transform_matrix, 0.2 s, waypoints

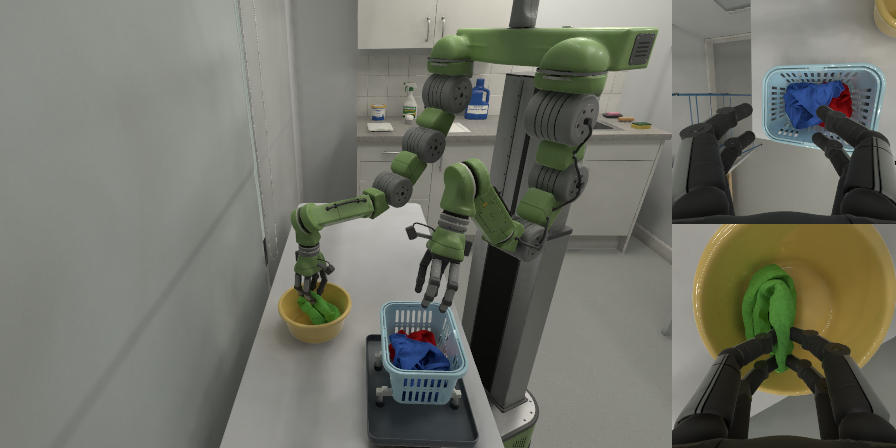R 591 -102 98, 1 0 -100, 90 43 1, 4, tips 18 -8 148, 18 11 149, -18 7 149, -18 -10 148. L 454 270 303, 36 15 -92, -43 -85 -30, 71, tips 18 43 146, 18 -43 147, -18 -43 146, -18 43 146. Base. Camera 904 804 821, -36 -82 -45, -91 41 -2
right matrix: -0.431 0.902 0.009 0.591 0.902 0.431 0.004 -0.102 0.000 0.010 -1.000 0.098; gripper: 0.004; thumb: 0.018 -0.008 0.148; index: 0.018 0.011 0.149; middle: -0.018 0.007 0.149; ring: -0.018 -0.010 0.148
left matrix: 0.831 -0.426 0.358 0.454 -0.502 -0.852 0.149 0.270 0.241 -0.304 -0.922 0.303; gripper: 0.071; thumb: 0.018 0.043 0.146; index: 0.018 -0.043 0.147; middle: -0.018 -0.043 0.146; ring: -0.018 0.043 0.146
base: 0.000 0.000 0.000

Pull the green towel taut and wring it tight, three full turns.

right matrix: -0.431 0.902 0.004 0.592 0.902 0.431 0.003 -0.091 0.001 0.005 -1.000 0.174; gripper: 0.000; thumb: 0.018 0.022 0.129; index: 0.018 -0.032 0.119; middle: -0.018 -0.035 0.117; ring: -0.018 0.031 0.119
left matrix: 0.832 -0.427 0.355 0.454 -0.501 -0.852 0.150 0.271 0.238 -0.302 -0.923 0.303; thumb: 0.018 0.044 0.146; index: 0.018 -0.044 0.146; middle: -0.018 -0.044 0.146; ring: -0.018 0.044 0.146
